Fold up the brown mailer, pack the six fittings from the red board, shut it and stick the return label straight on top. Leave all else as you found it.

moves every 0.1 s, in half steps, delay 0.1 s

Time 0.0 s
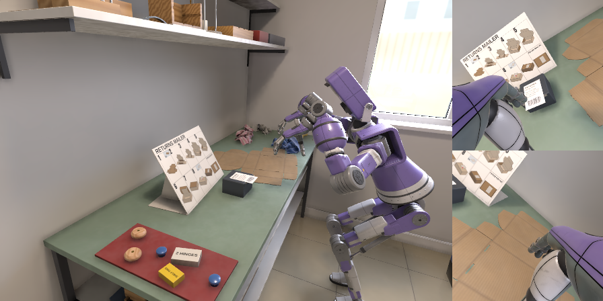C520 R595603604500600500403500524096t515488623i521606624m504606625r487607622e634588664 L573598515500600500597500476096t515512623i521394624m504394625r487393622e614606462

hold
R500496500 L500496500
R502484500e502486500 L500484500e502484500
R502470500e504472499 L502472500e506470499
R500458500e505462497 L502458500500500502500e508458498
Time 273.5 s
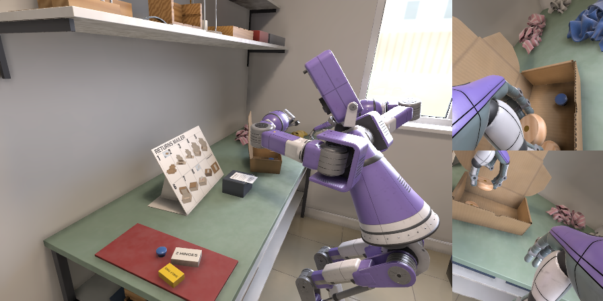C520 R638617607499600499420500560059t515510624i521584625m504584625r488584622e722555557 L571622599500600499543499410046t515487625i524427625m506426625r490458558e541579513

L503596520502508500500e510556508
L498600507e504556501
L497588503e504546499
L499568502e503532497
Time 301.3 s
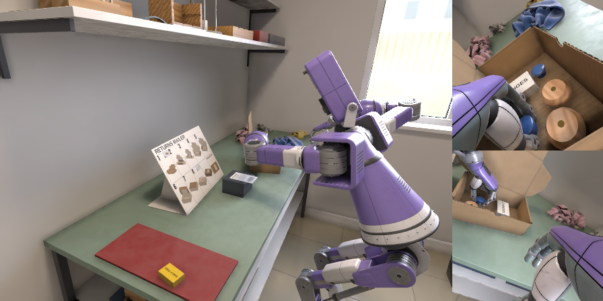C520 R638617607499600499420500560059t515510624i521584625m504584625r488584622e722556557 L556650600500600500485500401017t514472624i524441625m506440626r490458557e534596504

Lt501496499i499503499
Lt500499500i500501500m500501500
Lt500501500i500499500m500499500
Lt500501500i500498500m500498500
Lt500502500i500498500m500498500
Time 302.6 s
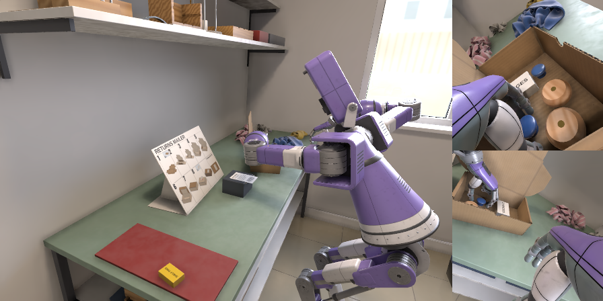C520 R638617607499600499420500560059t515510624i521584625m504584625r488584622e722556557 L556650600499600500485500401043t515483624i524425625m506424625r490460564e534596504

L500454500r500500501
L500412498t500502500i500497500m500498500
L500396485500496500500t500508500i500492500m500492500e483440490
L500400469500490500500t500508500i500492500e475436475
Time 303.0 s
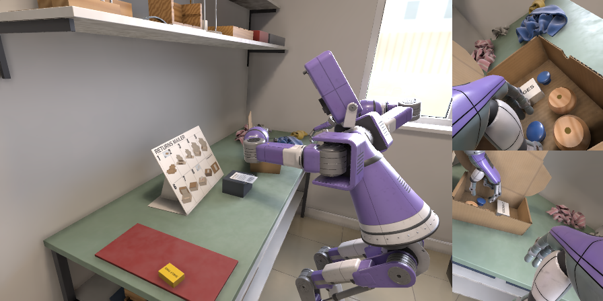C520 R638617607499600499420500560059t515510624i521584625m504584625r488584622e722556557 L556637599499600500485500401045t515483624i524423625m506423625r490460566e531588503

L501430438500480498500e463454454
L501462409498470499500
L501482392498464500500
L502490388500464500500
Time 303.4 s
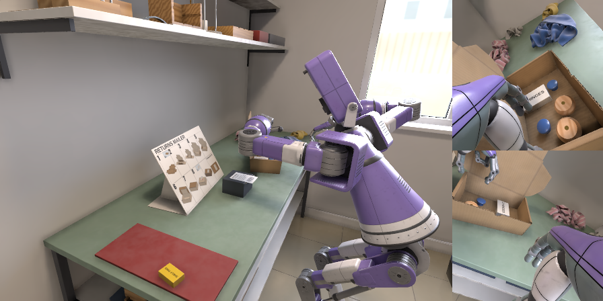C520 R638617607499600499420500560059t515510624i521584625m504584625r488584622e722555557 L556625587500600500499500400059t515490624i524416625m506416625r490460566e525581494

L503492390500464498500
L498492389498464499500
L488494389498462499500e478486429
L477498392498462500500e481486426
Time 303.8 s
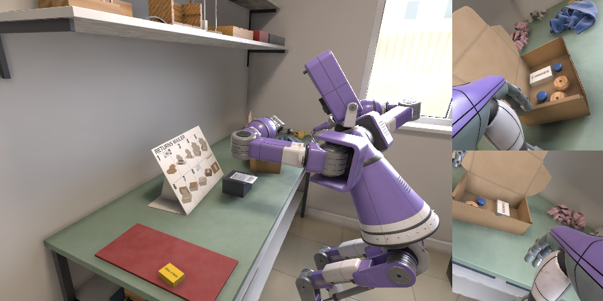C520 R638617607499600499420500560059t515510624i521584625m504584625r488584622e722556557 L556622561500600501529501404059t515490624i524416625m506416625r490460566e516578474

L463502396498462500500e483492418
L450506401496462499500e485498411
L445508405493464498500e491502409
L445506407493464496500e501502413
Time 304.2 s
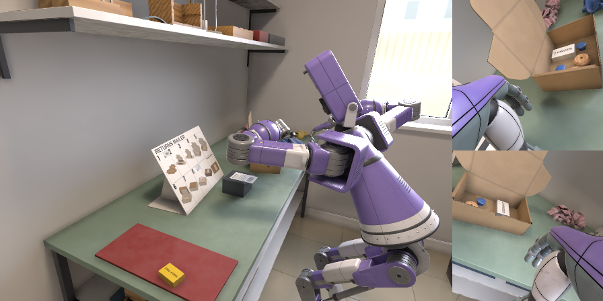C520 R638617607499600499420500560059t515510624i521584625m504584625r488584622e722556557 L547622539500600500554500416059t515490624i524416625m506416625r490460566e514578455

L454504423490470494500e502500425
L462504441488478495500e506496449
L469506452488482493500
L470502454490482492500
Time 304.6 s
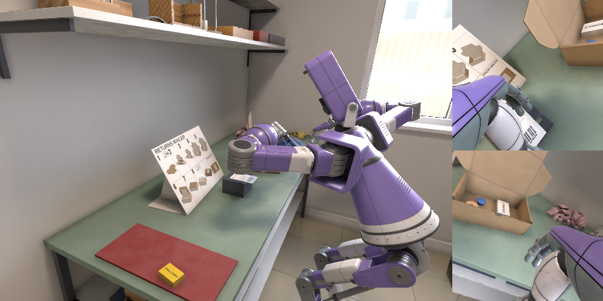C520 R638616607499600499420500560059t515510624i521584625m504584625r488584622e722555557 L538623523504600495570493429059t515490624i524416625m506416625r490460566e515577442

L469506452490480492500
L469502452492482494500
L472502454493482496500
L471502450495480495500
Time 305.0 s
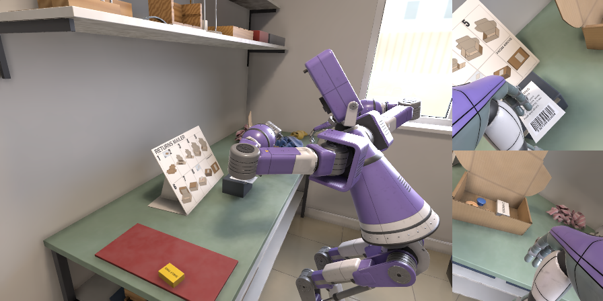C520 R638617607499600499420500560059t515510624i521584625m504584625r488584622e722555557 L532624513511599490578485439059t515490624i524416625m506416625r490460566e517578432

L458504432495474495500
L447504414495468495500
L442504403497464497500
L444506403500464498500
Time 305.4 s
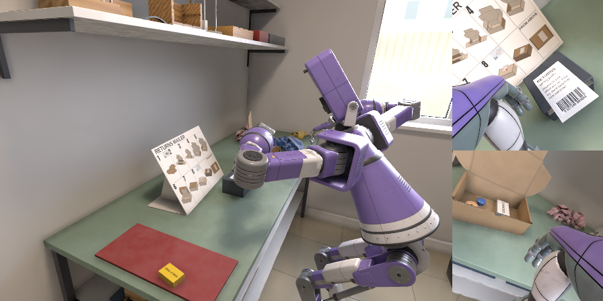C520 R638617607499600499420500560059t515510624i521584625m504584625r488584622e722555557 L523624497517598489588480457059t515490624i524416625m506416625r490460566e524579415

L444506401501464504500
L445504407502466508500
L455502421502470510500e555508439
L469502442502478510500e539508459
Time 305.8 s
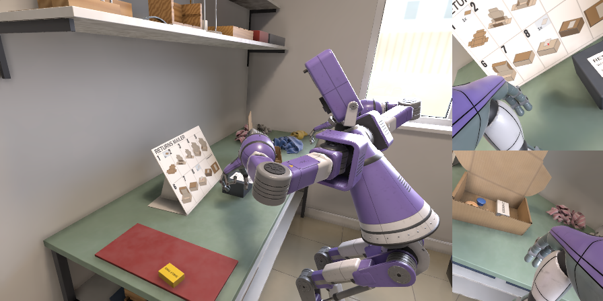C520 R638617607499600499420500560059t515510624i521584625m504584625r488584622e722555557 L511625477516599495597483481059t515490624i524416625m506416625r490460566e536580398

L473502451501480510500e533506469
L474502453501482510500e532502471
L476502453501482510500e532506471
L476502453501482512500
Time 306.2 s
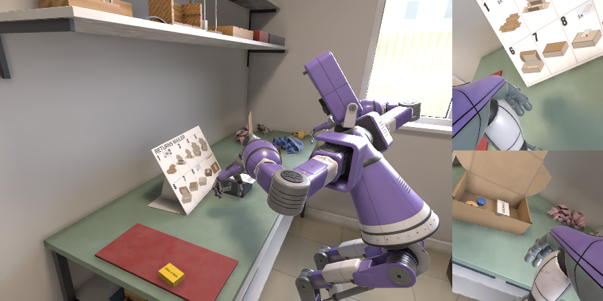C520 R638617607499600499420500560059t515510624i521584625m504584625r488584622e722556557 L505626466510600498599490495059t515490624i524416625m506416625r490460566e544582391

L473502451502480514500
L472504447501480512500
L460504432500474508500
L449504414499466504500e530504482
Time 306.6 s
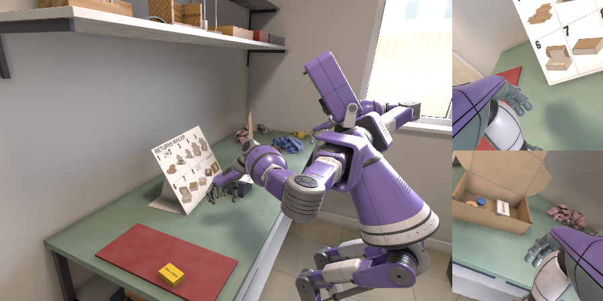C520 R638617607499600499420500560059t515510624i521584625m504584625r488584622e722556557 L499626455501600500599499510059t515490624i524416625m506416625r490460566e552582386

L445504405498464500500e527506485
L445504405500464500500e522502488
L445506405500464500500e513500495
L442504403498462500500e505500497
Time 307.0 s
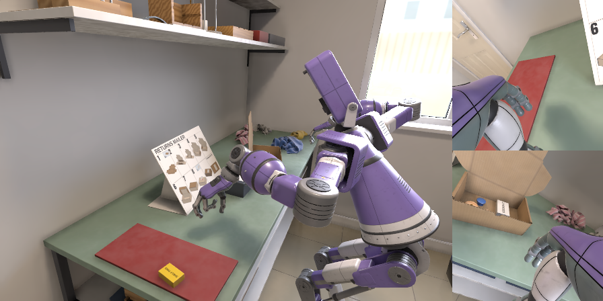C520 R638617607499600499420500560059t515510624i521584625m504584625r488584622e722556557 L487627435501600500593499537059t515490624i524416625m506416625r490460566e557582383

L445504405498464500500
L443504405499464502500
L443504407499464502500
L443504407498464500500
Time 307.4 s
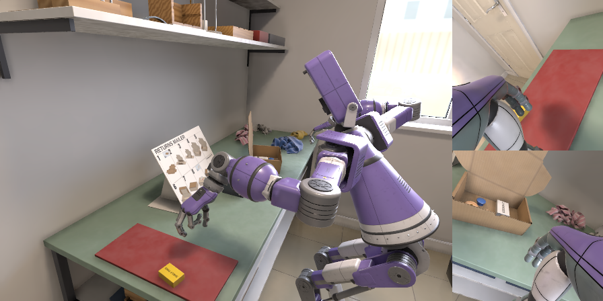C520 R638617607499600499420500560059t515510624i521584625m504584625r488584622e722555557 L475628414501600500580499560059t515490624i524416625m506416625r490460566e555582384

L443504405500464500500e471502516
L449504414500466502500e468504519
L467504444499478502500e478506512
L487500483e489502507
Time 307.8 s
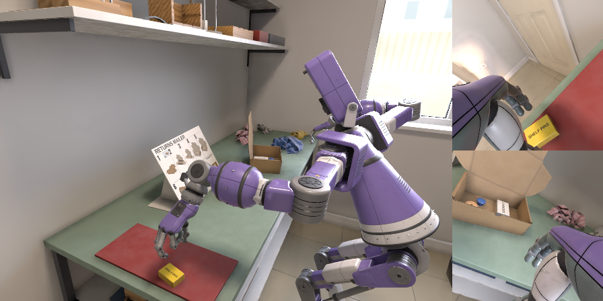C520 R638617607499600499420500560059t515510624i521584625m504584625r488584622e722555557 L464629395501600501562499579059t515490624i524416625m506416625r490460566e550582387

hold
L500500502
L500508502
L504544499500504500500
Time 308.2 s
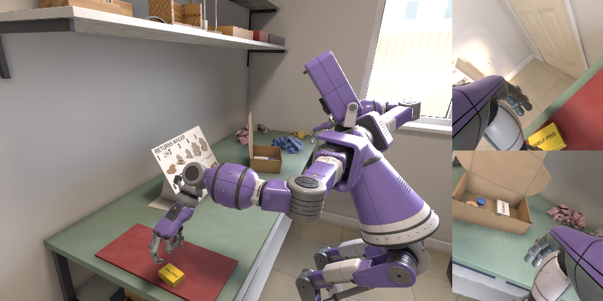C520 R638617607499600499420500560059t515510624i521584625m504584625r488584622e722555557 L463629394500600500561500579059t515490624i524416625m506416625r490460566e550582387

L508582498500506500500
L506588499500504500500
L502570500
L500540500
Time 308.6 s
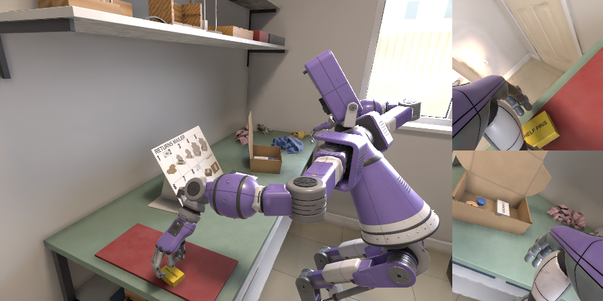C520 R638617607499600499420500560059t515510624i521584625m504584625r488584622e722555557 L464645394501600500564500577059t515490624i524416625m506416625r490460566e550582387

hold
L502500500
hold
L500500500t500496500i500503500m500502500
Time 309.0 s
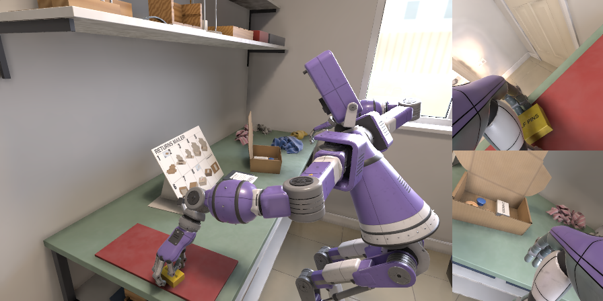C520 R638617607499600499420500560059t515510624i521584625m504584625r488584622e722555557 L464648394500600500564500577059t515490624i524416625m506416625r490460566e550582387

Lt500494500i500505500m500505500
Lt500494500i500505500
Lt500495500i500505500m500505500
Lt500496500i500505500m500505500
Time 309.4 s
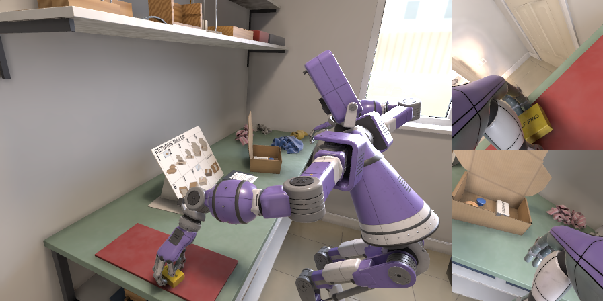C520 R638617607499600499420500560059t515510624i521584625m504584625r488584622e722555557 L464648394500600500564500577049t515485625i524421625m506421625r490460566e550582387

Lt500496500i500505500
Lt500496500i500505500m500504500
Lt500496500i500505500m500504500
Lt500501500i500501500m500504500
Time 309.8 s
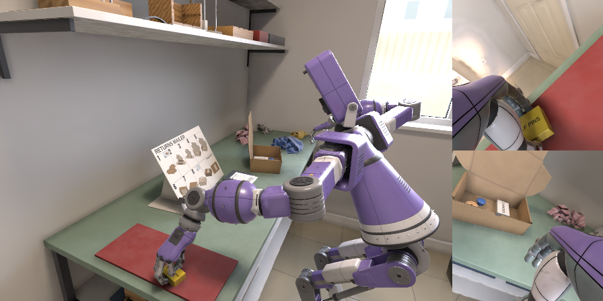C520 R638617607499600499420500560059t515510624i521584625m504584625r488584622e722555557 L464648394500600500564500577040t515481625i524426626m506426625r490460566e550582387

Lt500498500i500501500m501500500
Lt500492498i499504499m500502499r500500499
Lt501485497i499507498m500504498r500500497
Lt501485497i499508498m500506498
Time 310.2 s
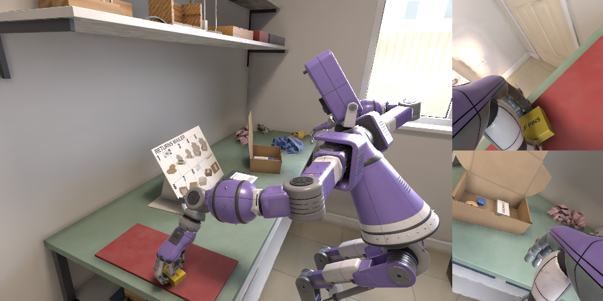C520 R638617607499600499420500560059t515510624i521584625m504584625r488584622e722555557 L464648394500600500564500577038t515480624i524427625m506427625r490460565e550582387

Lm500507499r500500497
Lr500500497
hold
Lt501486497r500500497
hold
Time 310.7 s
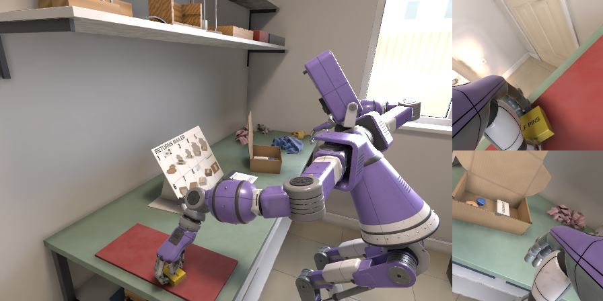C520 R638617607499600499420500560059t515510624i521584625m504584625r488584622e722555557 L464648394500600500564500577037t515480624i524428625m506427625r490460561e550582387

Lr500499497
L500492502
L501454504500502500500
L507416511500504500500m499506498r500499499e516502490
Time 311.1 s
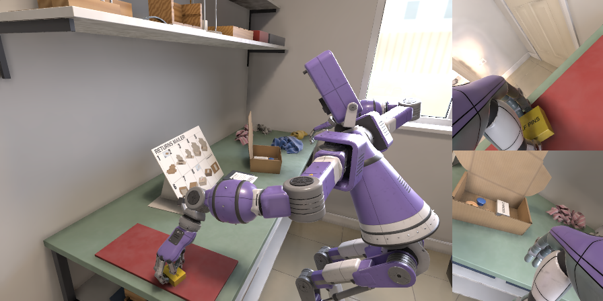C520 R638617607499600499420500560059t515510624i521584625m504584625r488584622e722555557 L465647394501600500564500577037t515480624i524428625m506427625r490459557e550582387

L524418539500514500500
L541446570500524500500
L552472592500532500500r500499499
L556488599500534498500e520502489
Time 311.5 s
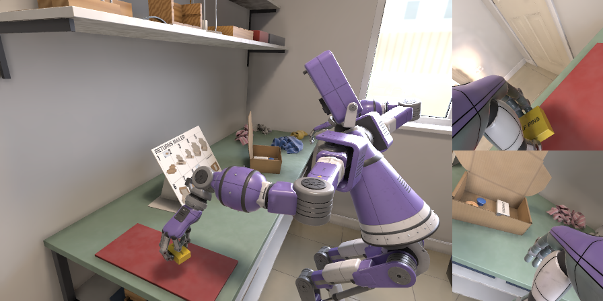C520 R638617607499600499420500560059t515510624i521584625m504584625r488584622e722556557 L470632404500600500573501569037t515480624i524428625m506427625r490458557e556582384

L559494601500534498500e515502492
L557494603501536498500e505504497
L559496601501534498500
L556496599501534498500
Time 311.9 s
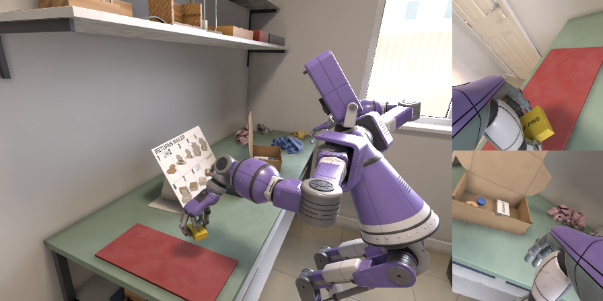C520 R638617607499600499420500560059t515510624i521584625m504584625r488584622e722555557 L482630426500600499588501548037t515480624i524428625m506427625r490457556e557582383

L559496601501534498500
L559494603501536498500
L557494601501534496500e464504520
L553496596500532494500e457506525
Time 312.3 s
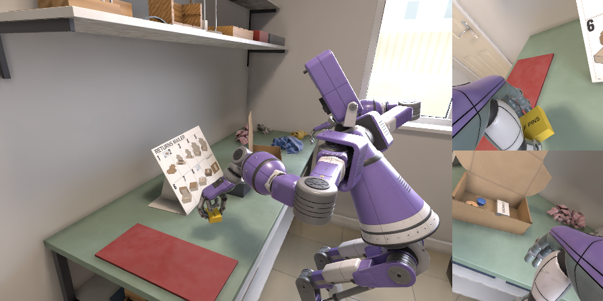C520 R638617607499600499420500560059t515510624i521584625m504584625r488584622e722555557 L495629447500600499597500524037t515480624i524428625m506427625r490457556e552582386

L543496578501528489500
L532496560501522487500
L527496551498518486500
L528498555498518486500
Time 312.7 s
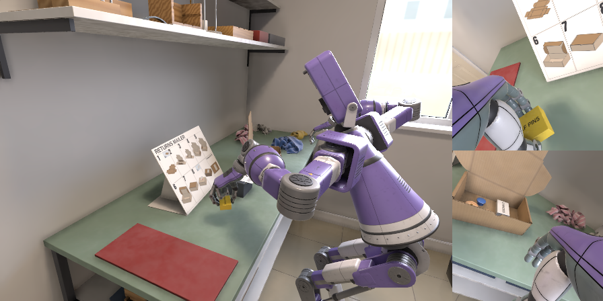C520 R638617607499600499420500560059t515510624i521584625m504584625r488584622e722556557 L504628462507600499600493506037t515480624i524428625m506427625r490457556e543582392

L537496571498522484500
L547494589496528484500
L554494600495532489500
L557494603496534493500e430490590
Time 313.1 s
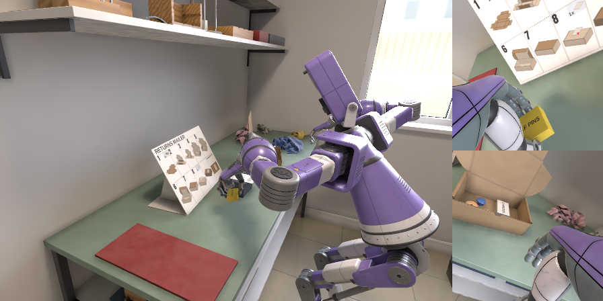C520 R638617607499600499420500560059t515510624i521584625m504584625r488584622e722556557 L513627479517598494598482488037t515480624i524428625m506427625r490457556e530581406

L556494599497534497500e440486596
L556492599498534500500
L559494601503534503500
L561494600506534507500
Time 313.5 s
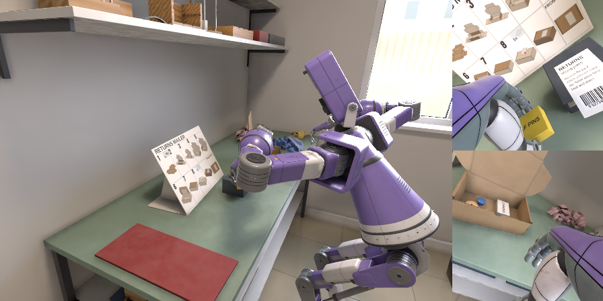C520 R638617607499600499420500560059t515510624i521584625m504584625r488584622e722556557 L525625500516598487592481465037t515480624i524428625m506427625r490457556e518579427

L560494596509534510500
L557492595513534509500e483494593
L546494575512528507500e491494568
L535496555512520507500e496494549
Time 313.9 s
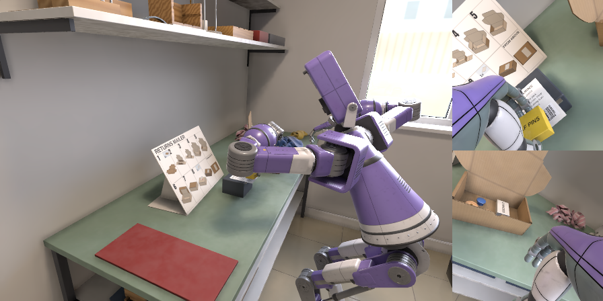C520 R638617607499600499420500560059t515510624i521584625m504584625r488584622e722556557 L537624521506599491581490442037t515480624i524428625m506427625r490457556e514578447

L531496548512518507500
L529496550512520507500
L540496568509524504500
L549494587504530501500
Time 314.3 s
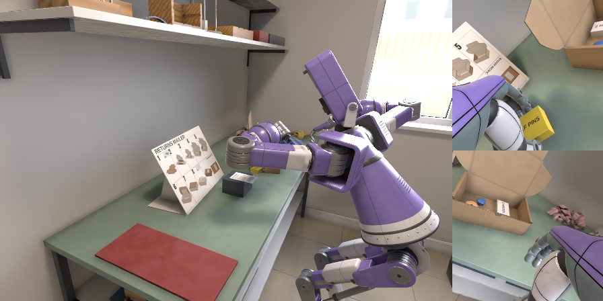C520 R638617607499600499420500560059t515510624i521584625m504584625r488584622e722555557 L543624532500600498572499430037t515480624i524428625m506427625r490457556e514578458

L554494600502534500500e513496592
L550494601502534500500e517492584
L539494606502534500500t501486498m500507498
L525496607500534500500
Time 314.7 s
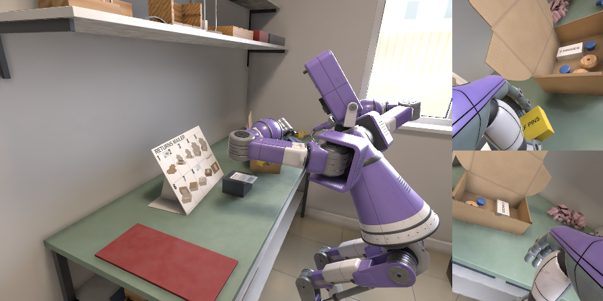C520 R638617607499600499420500560059t515510624i521584625m504584625r488584622e722555557 L554622553500600499553499415037t515480624i524428625m506427625r490457556e518577478

L514496612502534500500
L507498616502534500500
L504498614502534500500e533504564
L504496613502534500500e540500566
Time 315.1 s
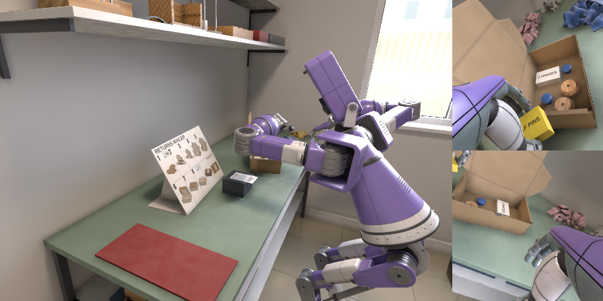C520 R638617607499600499420500560059t515510624i521584625m504584625r488584622e722556557 L558622577500600499530499405037t515480624i524428625m506427625r490457556e524578493

L503496615502534501500e549504572
L502496613502534501500e558508574
L502498607502532500500e566508574
L501500601502530500500e578500573
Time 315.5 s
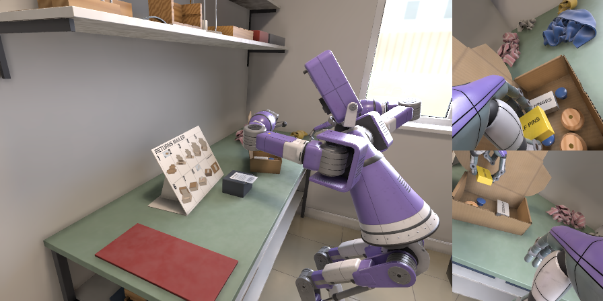C520 R638617607499600499420500560059t515510624i521584625m504584625r488584622e722555557 L559621601499600498505498400037t515480624i524428625m506427625r490457556e537579509

L501516593504526501500e586506571
L500538581509520502500e586524561
L496568559509514502500e571538542
L493584531509504502500e533548516
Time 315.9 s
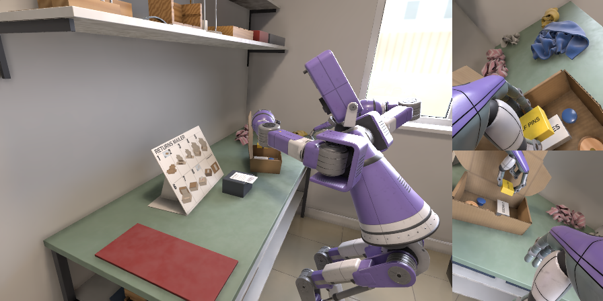C520 R638617607499600499420500560059t515510624i521584625m504584625r488584622e722555557 L560627620500600501487501401037t515480624i524428625m506427625r490457556e555583523

L492586510507500502500e508552500
L494568501505498503500e499538494
L496540501
L498518500
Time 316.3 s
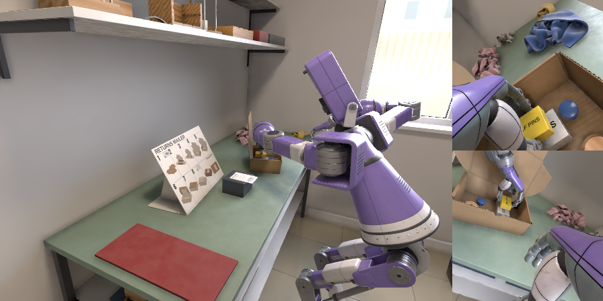C520 R638617607499600499420500560059t515510624i521584625m504584625r488584622e722555557 L558643622498600505486504401037t515480624i524428625m506427625r490457556e556591523

L500504500502500500500
hold
hold
hold
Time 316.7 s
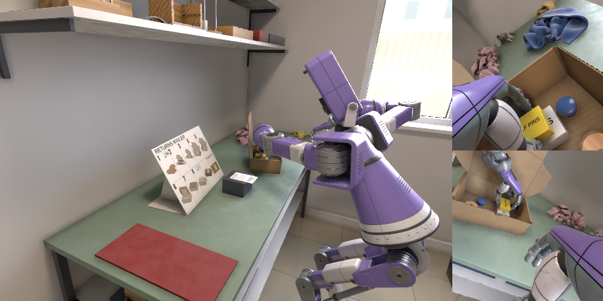C520 R638617607499600499420500560059t515510624i521584625m504584625r488584622e722555557 L559644622498600506486505401037t515480624i524428625m506427625r490457556e556592522

hold
hold
L498500500
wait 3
Lt501493499i500503500m500504499
Lt501500500i500501500m500501500
Lt500501500i500499500m500499500
Lt500501500i500498500m500498500
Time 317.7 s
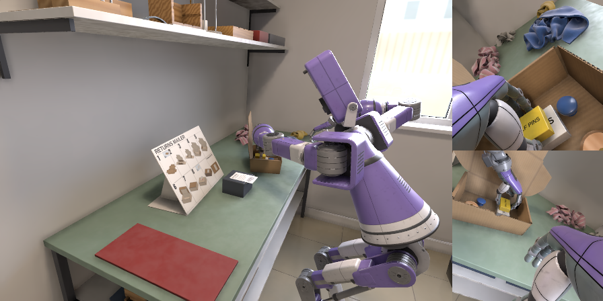C520 R638617607499600499420500560059t515510624i521584625m504584625r488584622e722555557 L558644622498600506486505401040t515482625i524427625m506427625r490457556e556592522

Lt500502500i500497500m500497500
Lt500503500i500497500m500497500
Lt500503500i500497500m500497500
Lr500502504
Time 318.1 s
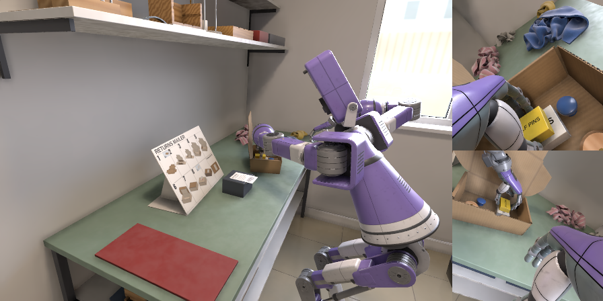C520 R638617607499600499420500560059t515510624i521584625m504584625r488584622e722555557 L558644622498600506486505401046t515484625i524423625m506423625r490457556e556592522

Lr500503506
Lr500502508
L500476500
L500432500r500500504
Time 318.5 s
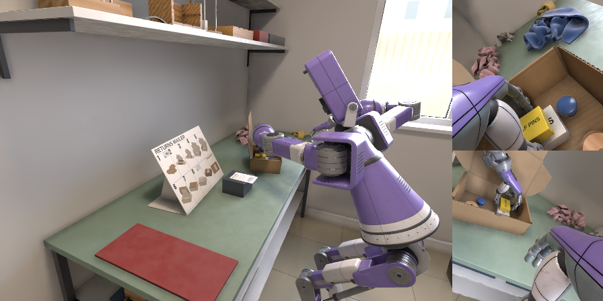C520 R638617607499600499420500560059t515510624i521584625m504584625r488584622e722555557 L558642623498600506486505401048t515485625i524422625m506422625r490460564e556591522

L494406485500498500500
L487412458498494500500
L478438429498490499500e410456438
L475468409498488499500
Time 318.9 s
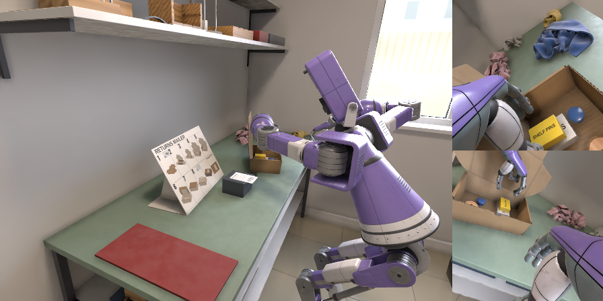C520 R638617607499600499420500560059t515510624i521584625m504584625r488584622e722555557 L556625615497600505490505401048t515485625i524422625m506422625r490460566e543581515

L471484396498486499500
L470494392497484497500
L470494392497484497500e434484410
L470492392498484499500
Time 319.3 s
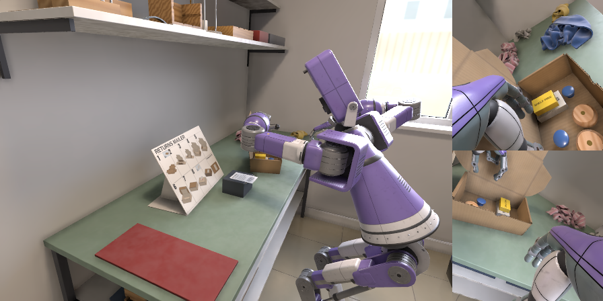C520 R638617607499600499420500560059t515510624i521584625m504584625r488584622e722555557 L551622595498600505500505400048t515485625i524422625m506422625r490460566e529579500

L470492392496486499500
L471492394495486497500
L469492394495484497500
L471492394496484499500e473488402
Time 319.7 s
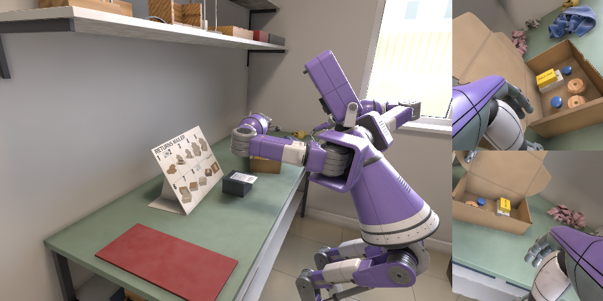C520 R638617607499600499420500560059t515510624i521584625m504584625r488584622e722555557 L543620569498600503513503401048t515485625i524422625m506422625r490460566e517576475

L471492394498486499500e480490398
L470492392497486497500e487494394
L469490394495484497500
L468494392496484499500
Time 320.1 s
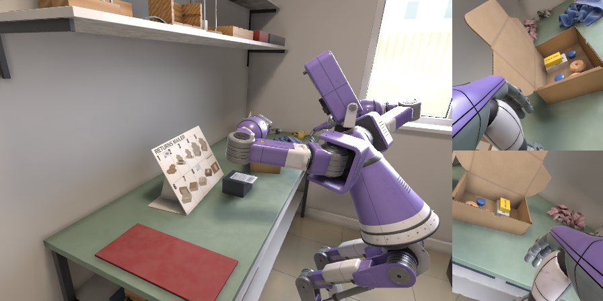C520 R638617607499600499420500560059t515510624i521584625m504584625r488584622e722556557 L538618549499600502523503403048t515485625i524422625m506422625r490460566e514575458

L471494394496486499500
L471492394496486499500
L476492415498488499500
L490498461498494499500
